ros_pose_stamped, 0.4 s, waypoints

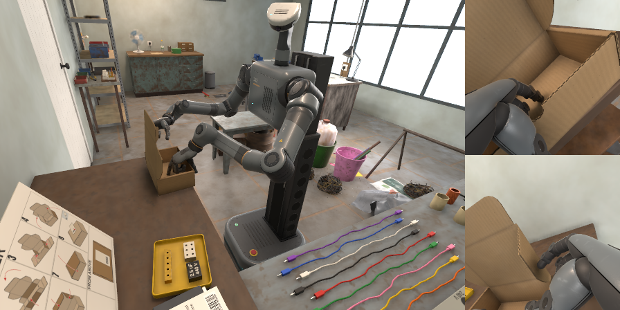R 568 -141 128, 7 91 -40, 99 -2 11, 32, tips 17 13 123, 27 81 125, 6 43 75, -13 40 67. L 506 9 14, 0 -1 -100, -99 11 0, 72, tips 17 13 122, 29 -106 123, 6 -44 75, -13 -40 67. Base. Camera 686 892 614, -38 -78 -49, -91 41 4
right_pose: {position: {x: 0.5677, y: -0.1414, z: 0.1282}, orientation: {x: -0.577, y: -0.607, z: -0.422, w: 0.347}}
right_gripper: {position: 0.0320}
right_thumb: {thumb_x: 0.0167, thumb_y: 0.0135, thumb_z: 0.1235}
right_index: {index_x: 0.0266, index_y: 0.0806, index_z: 0.1248}
right_middle: {middle_x: 0.0056, middle_y: 0.0434, middle_z: 0.0751}
right_ring: {ring_x: -0.0131, ring_y: 0.0403, ring_z: 0.0672}
left_pose: {position: {x: 0.5064, y: 0.0094, z: 0.0138}, orientation: {x: 0.666, y: -0.746, z: 0.004, w: 0.006}}
left_gripper: {position: 0.0718}
left_thumb: {thumb_x: 0.0168, thumb_y: 0.0132, thumb_z: 0.1218}
left_index: {index_x: 0.0291, index_y: -0.1064, index_z: 0.1231}
left_middle: {middle_x: 0.0056, middle_y: -0.0438, middle_z: 0.0750}
left_ring: {ring_x: -0.0131, ring_y: -0.0400, ring_z: 0.0666}
base: {forward: 0.0000, left: 0.0000, turn_left: 0.000}

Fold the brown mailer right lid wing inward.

right_pose: {position: {x: 0.5886, y: -0.0861, z: 0.1242}, orientation: {x: -0.571, y: -0.620, z: -0.486, w: 0.230}}
right_gripper: {position: 0.0301}
right_thumb: {thumb_x: 0.0168, thumb_y: 0.0142, thumb_z: 0.1235}
right_index: {index_x: 0.0267, index_y: 0.0775, index_z: 0.1248}
right_middle: {middle_x: 0.0056, middle_y: 0.0433, middle_z: 0.0751}
right_ring: {ring_x: -0.0133, ring_y: 0.0402, ring_z: 0.0666}
left_pose: {position: {x: 0.5056, y: 0.0117, z: 0.0054}, orientation: {x: 0.668, y: -0.744, z: -0.010, w: 0.015}}
left_gripper: {position: 0.0567}
left_thumb: {thumb_x: 0.0167, thumb_y: 0.0132, thumb_z: 0.1221}
left_index: {index_x: 0.0281, index_y: -0.0942, index_z: 0.1259}
left_middle: {middle_x: 0.0056, middle_y: -0.0439, middle_z: 0.0750}
left_ring: {ring_x: -0.0131, ring_y: -0.0400, ring_z: 0.0668}
base: {forward: -0.0001, left: 0.0000, turn_left: 0.000}
